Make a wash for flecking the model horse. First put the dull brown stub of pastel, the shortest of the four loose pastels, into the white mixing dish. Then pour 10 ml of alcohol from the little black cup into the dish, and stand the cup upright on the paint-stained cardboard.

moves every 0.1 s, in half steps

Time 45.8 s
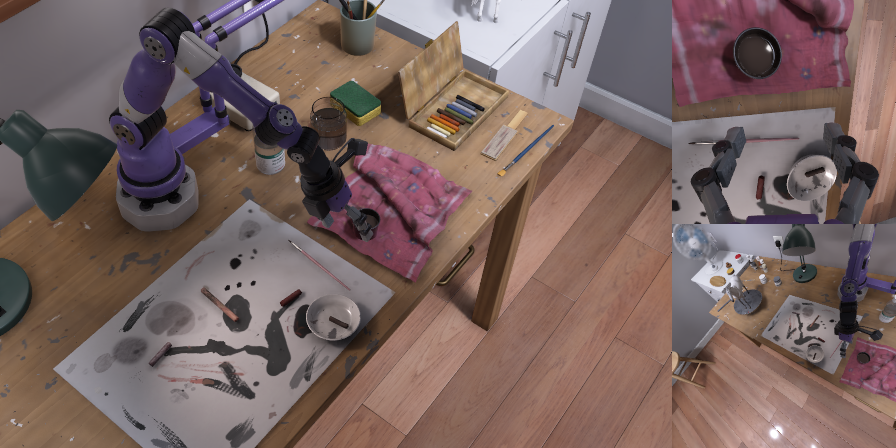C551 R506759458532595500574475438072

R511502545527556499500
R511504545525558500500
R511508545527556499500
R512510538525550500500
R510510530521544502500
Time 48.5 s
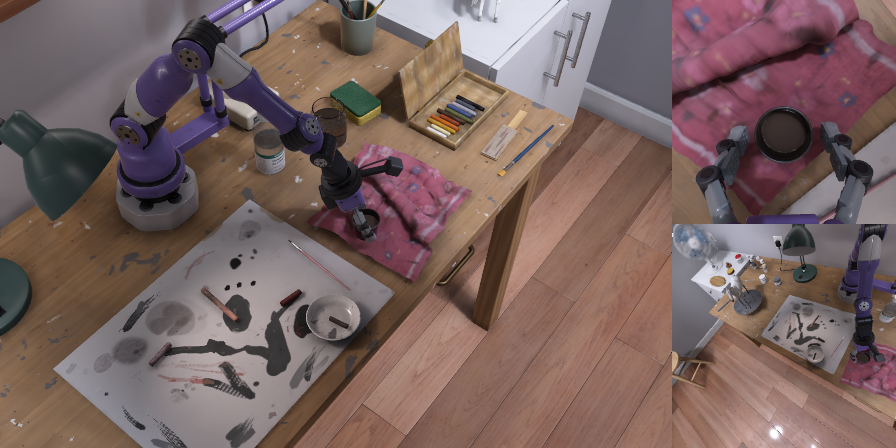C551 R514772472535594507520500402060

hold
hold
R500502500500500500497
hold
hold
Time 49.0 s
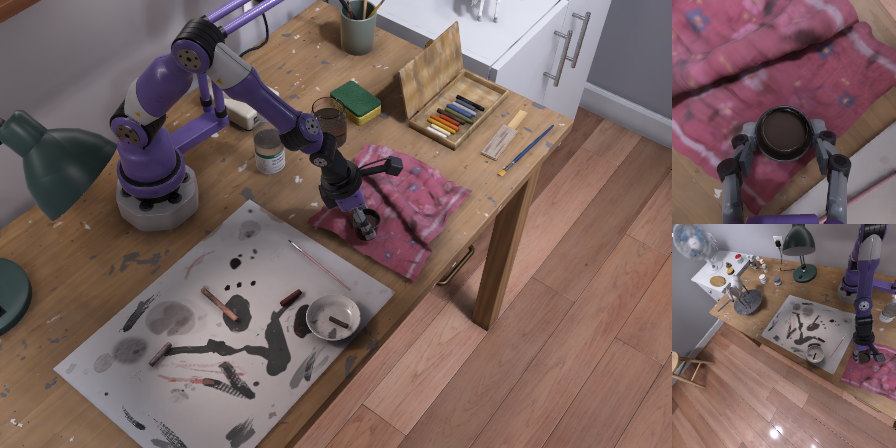C551 R514772472535593507520500402048

R500500500
R500496500
R497488494500502500500
R496482487500504500500
R496478476499506501500
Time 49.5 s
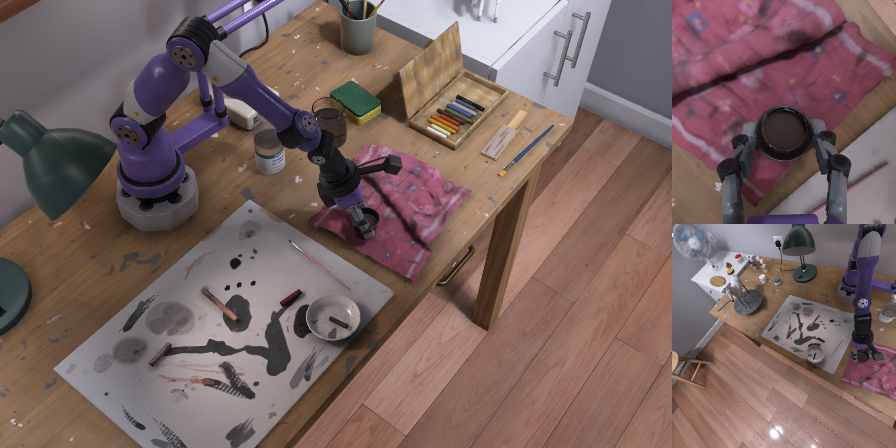C551 R513769470535594507518500402048

R495474466500508500500
R490472453500512500500
R489474443500514500500
R488480433500516500500
R485486428499518501500
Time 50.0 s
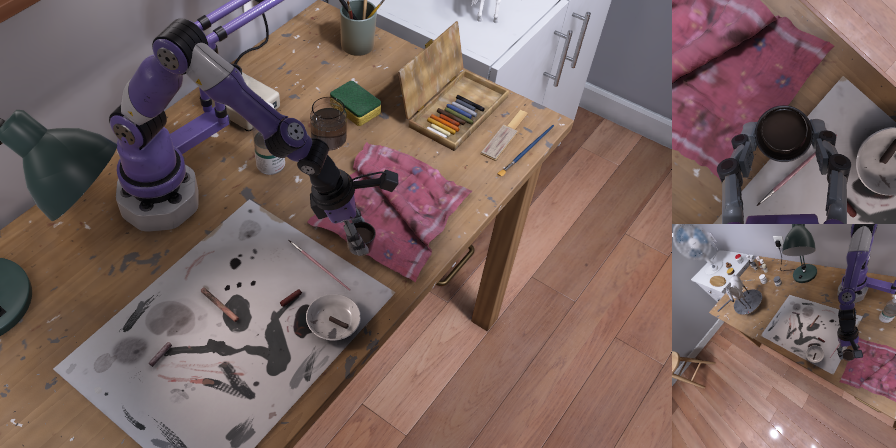C551 R510762455535593502505500400048

R485492425499518501500
R486498424500520500500
R485502425500520500500
R484504426499518499500
R486508432497518500500
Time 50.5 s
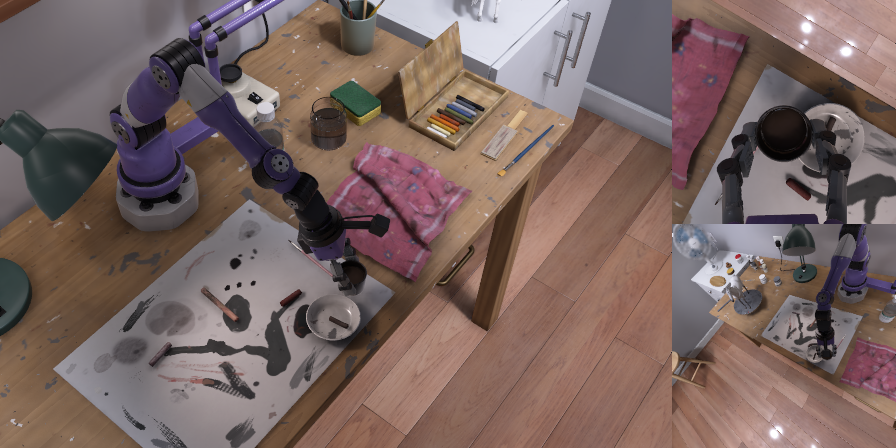C551 R506762434535593496487500401048

R488510439499516501500
R490510450500512500500
R493510462500510500500
R496508476499508501500
R497506486
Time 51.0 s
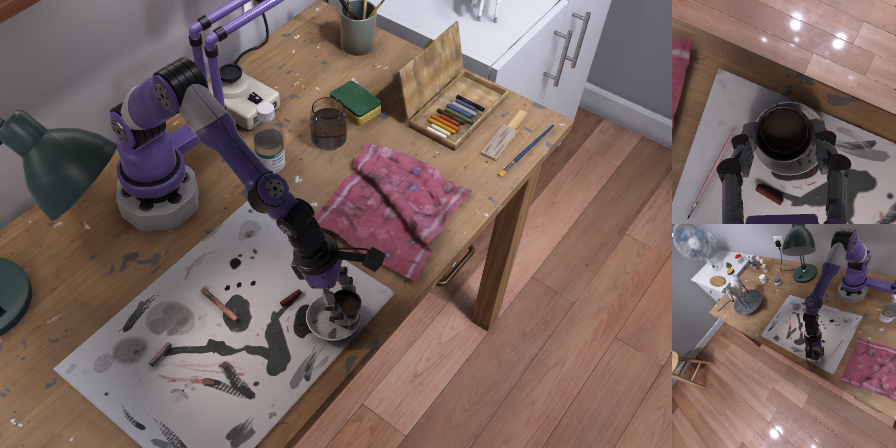C551 R504765423534594492477500403048

R499504493499502499500
hold
hold
hold
hold
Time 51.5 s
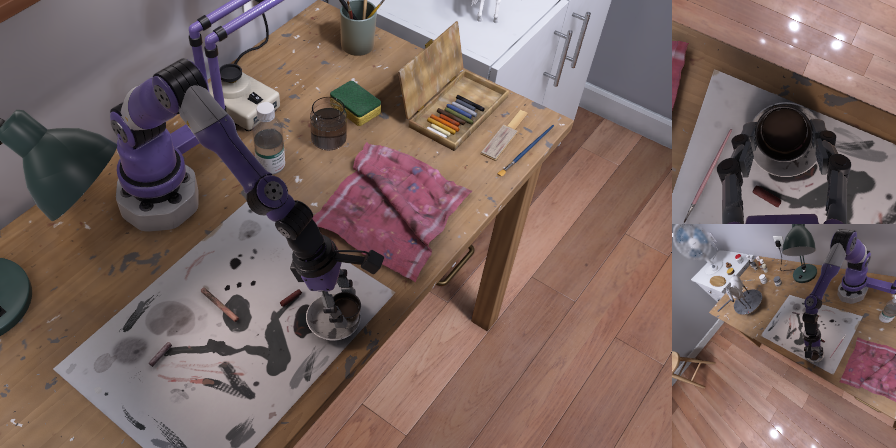C551 R504765422534594492477500403048

hold
hold
hold
hold
R500500500500500497500
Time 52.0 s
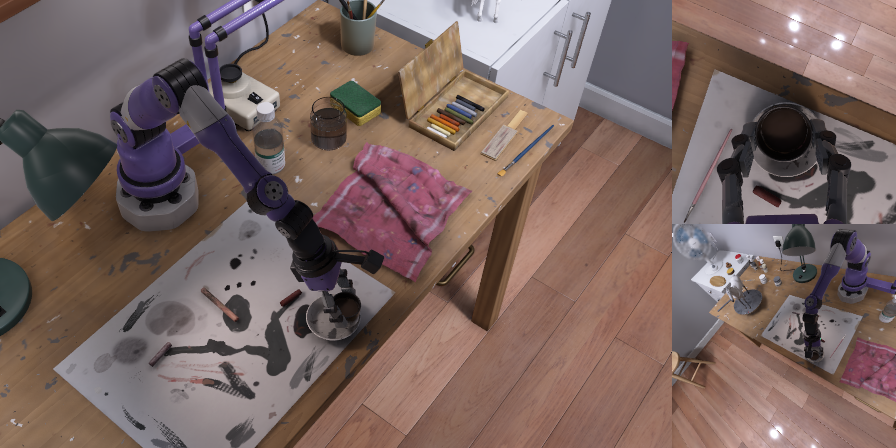C551 R504765422535593492477500403048

R500502500499500493500
R499502501497500486500
R500502500494500480500
R500502500493500473500
R500504500493500470500
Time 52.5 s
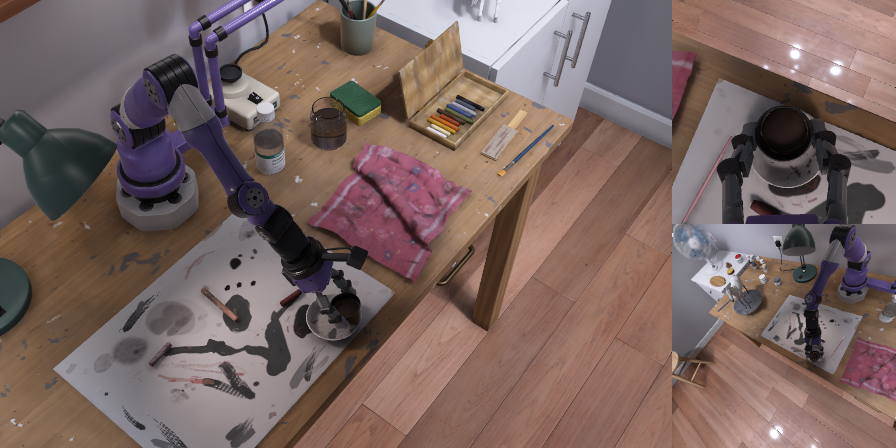C551 R504766422552585488477500403048

R499502499493500470500
R499500499493500470500
R499500501493500473500
R499500501494500477500
R500500500496500482500
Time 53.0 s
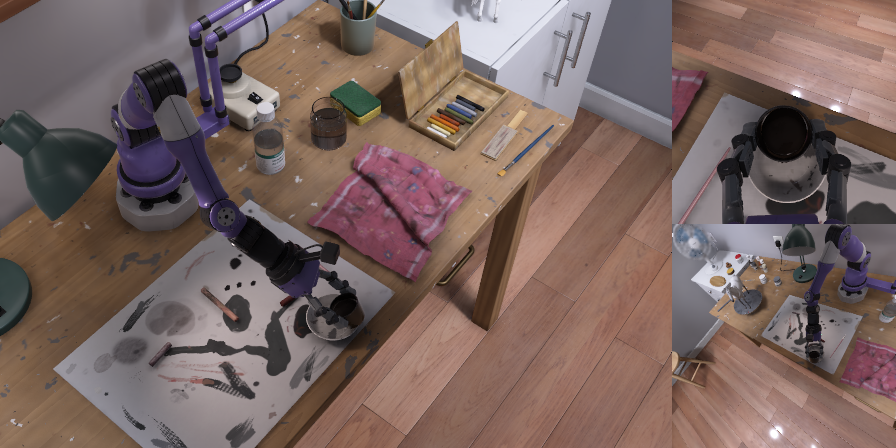C551 R504766422571568483477500403048

R500500500497500483500
R500500500496500484500
R500500500496500487500
R499500501497500489500
R499500501497500489500
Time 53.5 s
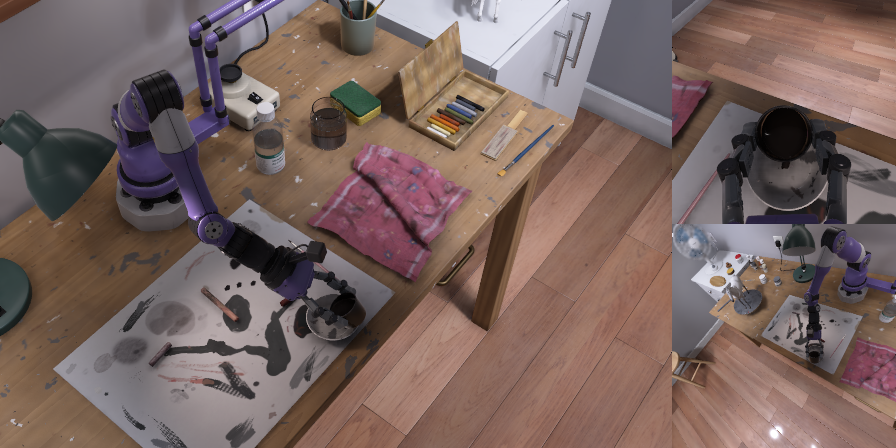C551 R504766423580557481477500403048

R500500500497500489500
R500500500497500489500
R499500501497498489500
R497500500499500487500
R499500499499500487500
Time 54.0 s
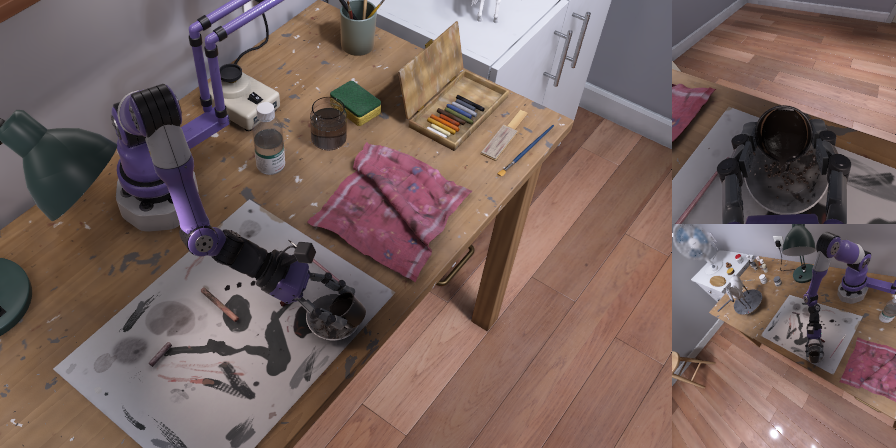C551 R503766423586547480477500403048

R500502500497500489500
R500500500497500491500
R499500501497500491500
hold
R500500500500500497500
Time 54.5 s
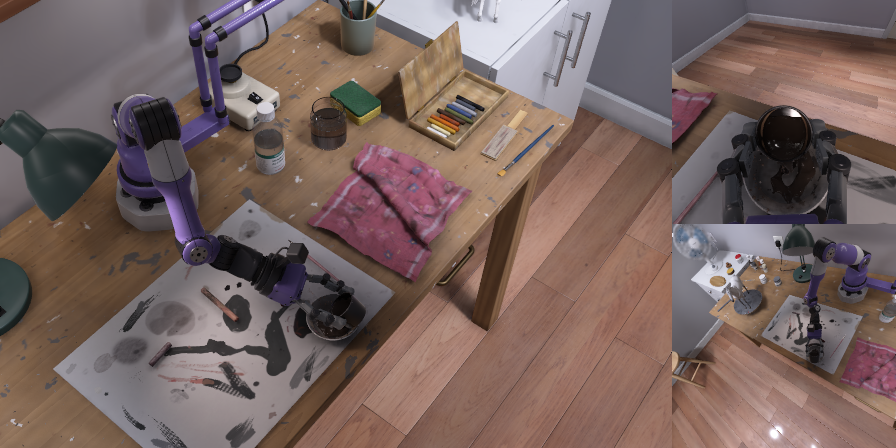C551 R503766423589540479477500403048

hold
hold
hold
hold
hold
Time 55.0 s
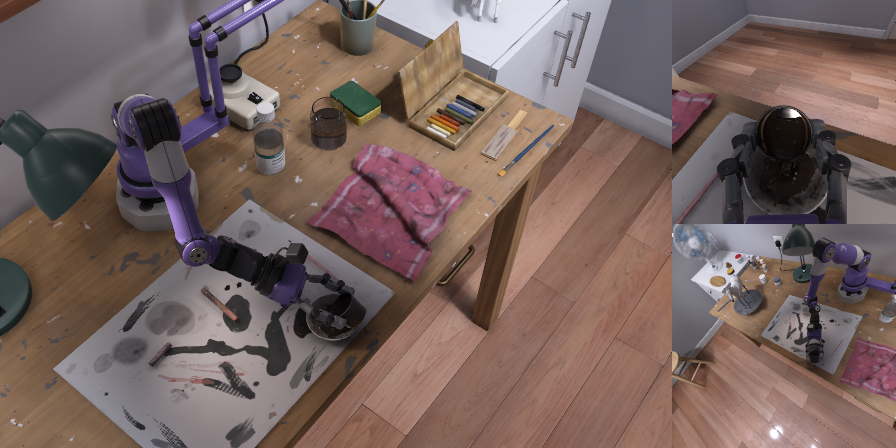C551 R503766423589540479477500403048

R500498500500500503500
R500498500501500507500
R503496500504500516500
R503492500506500523500
R503492500505500528500
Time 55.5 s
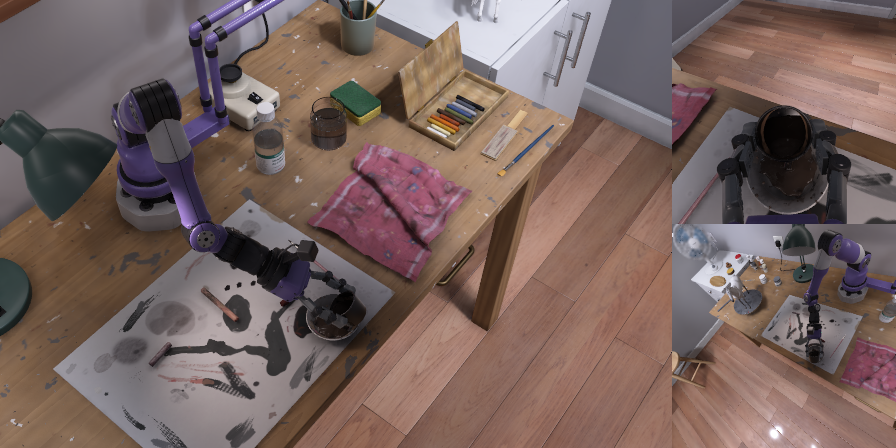C551 R503765423583553480477500403048

R501494499507500533500
R501494499508500534500
R501496499510500533500
R501498499508500531500
R500500500507500533500
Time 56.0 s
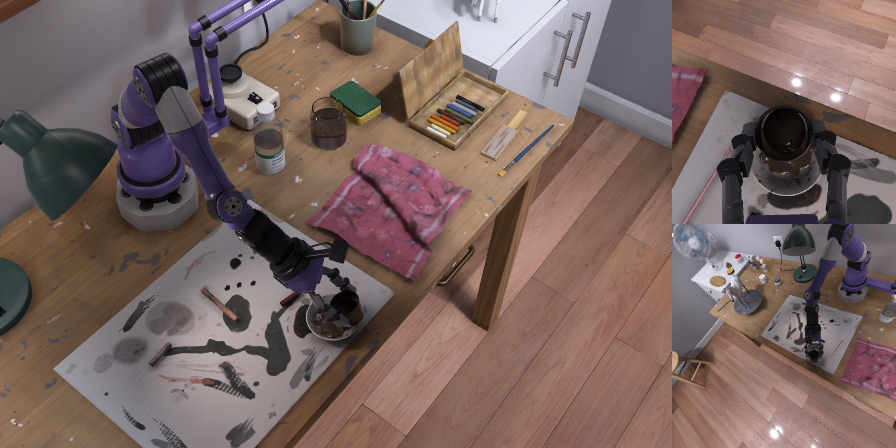C551 R504764422561578486477500403048

R501498501508500534500
R500496500507500533500
R494496497507500530500
R489496494505500525500
R477498486503500517500
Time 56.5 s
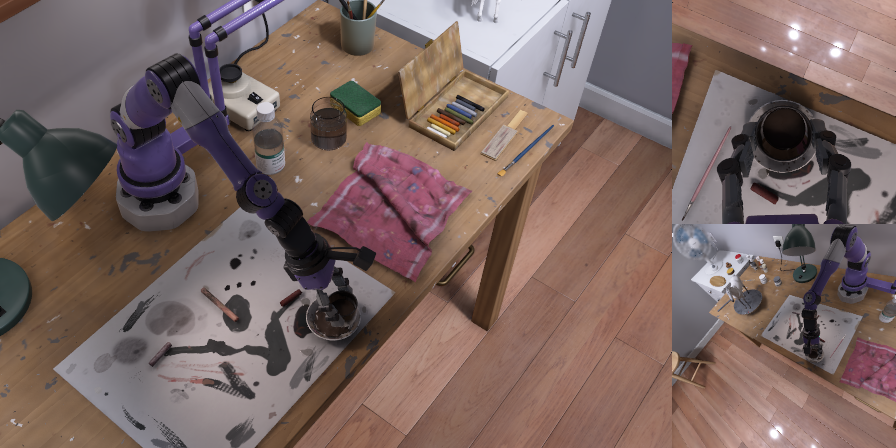C551 R502763421537592491477500403048

R466498477501500510500
R455498469501500504500
R445500464501500501500
R439508461
R442516461
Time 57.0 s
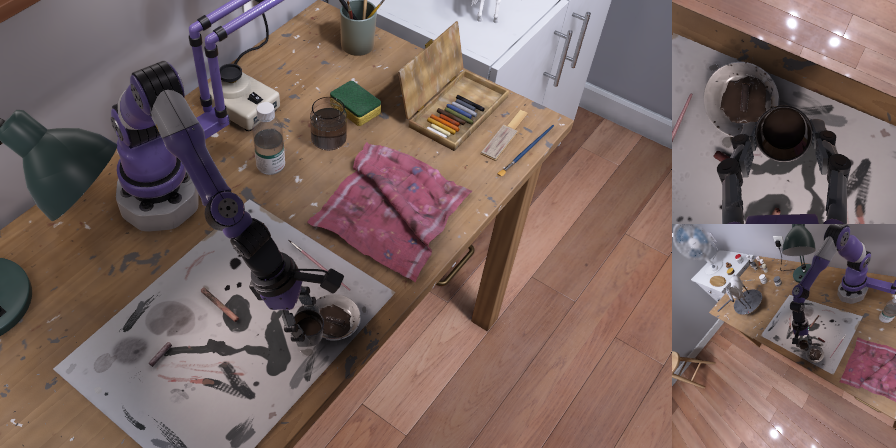C551 R488764412535593492477500403048

R454524467
R465530476
R477528486
R487524493
R494514497
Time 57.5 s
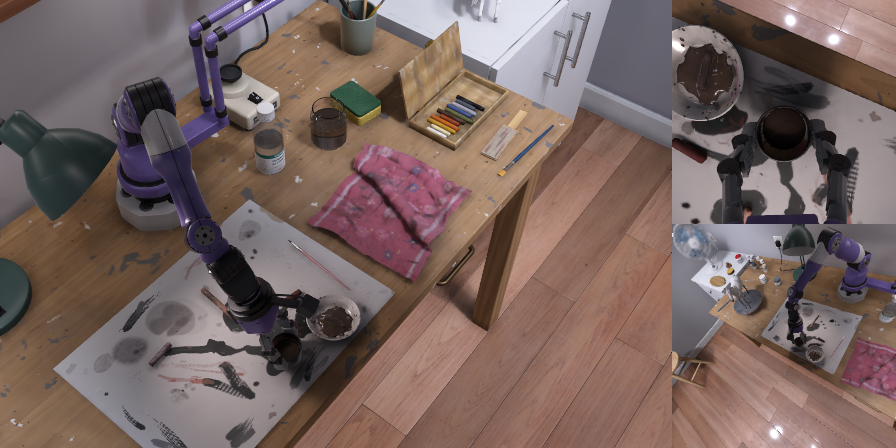C551 R480771407534594492477500403048

R500506500
hold
hold
R500502500500500500522
hold
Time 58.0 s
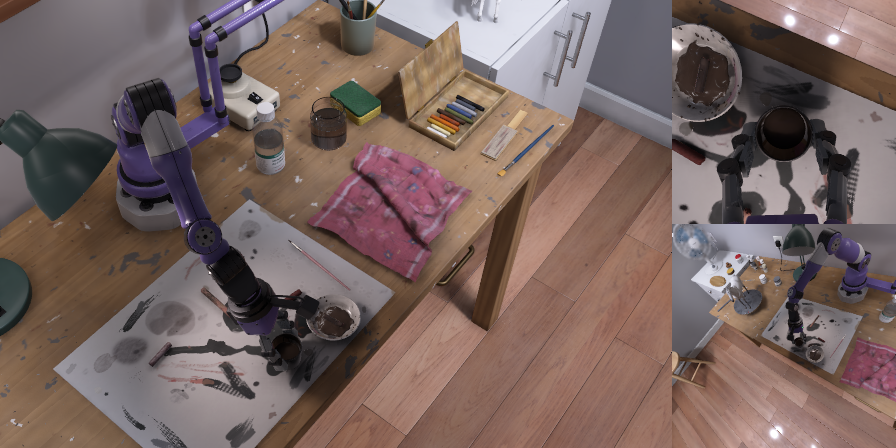C551 R481771407535593492477500403048

hold
hold
hold
hold
hold
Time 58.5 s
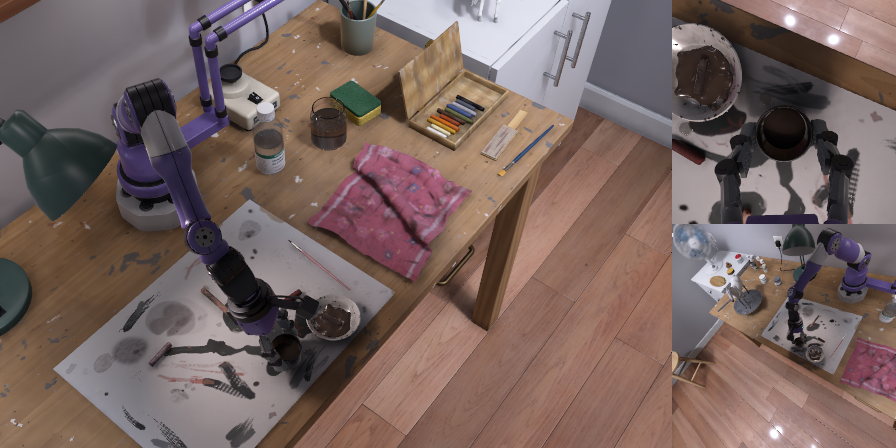C551 R480772407535593492477500403057

hold
hold
R500496500
R499490501
R493480501
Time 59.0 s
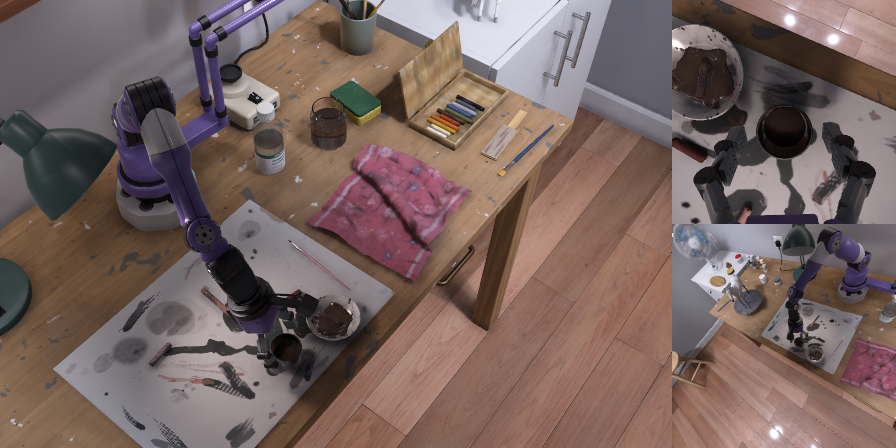C551 R480770407534594492477500403070

R490468501
R489452503
R486440503
R486436503
R489438503
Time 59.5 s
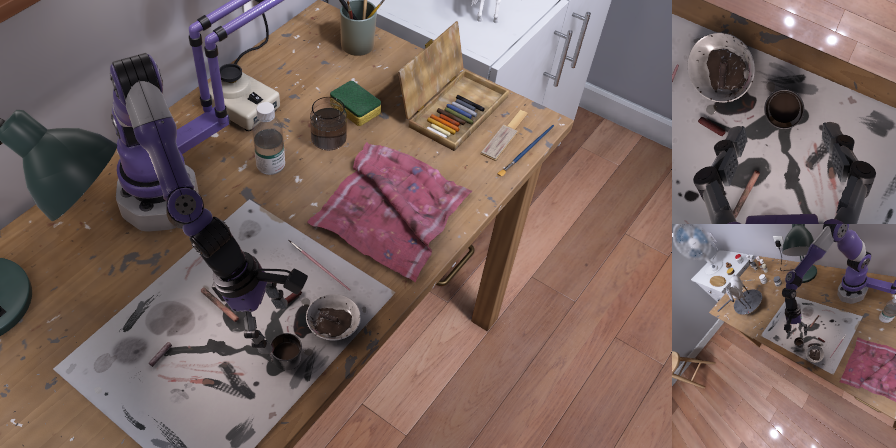C551 R477755408535593491477500403070

R491452503
R494468500
R497484500
hold
R500500500
